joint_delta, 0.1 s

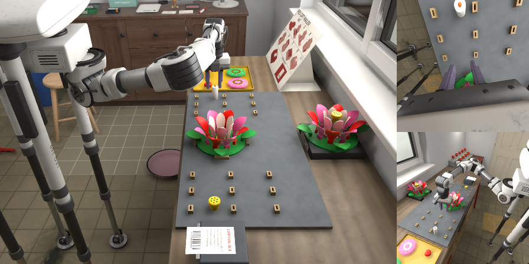R joints 30 108 -85 111 109 -87 -15, 637 219 143, -1 3 -100, 99 12 -1, 35. Torso joints 532. Base. Camera 628 -945 733, -4 82 -57, 100 3 -3

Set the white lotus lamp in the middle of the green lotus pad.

R414505480444493498807500 B500500500
